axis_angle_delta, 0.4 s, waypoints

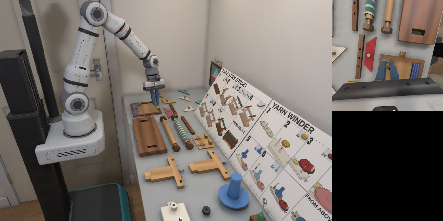R 469 82 74, 3 -20 -98, -98 -19 1, 10. Base. Camera 217 -1078 638, 23 86 -46, 96 -27 -1

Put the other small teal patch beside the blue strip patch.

position: -8.0 1.0 -1.8; rotation: 0.38 0.24 -0.89 0.8; gripper: 0.0
base: 0.0 0.0 0.0
